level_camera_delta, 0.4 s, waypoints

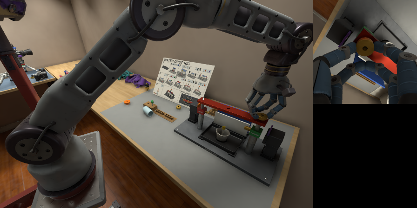R 362 318 430, 1 100 1, -100 1 7, 25, tips 18 -20 146, 18 21 146, -18 6 140, -18 -6 140. Base. Camera 1291, -3 52 86, 100 6 0

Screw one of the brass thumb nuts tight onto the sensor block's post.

R509499496500561500485t500523491i500467485m500486493r500514494 B500500500
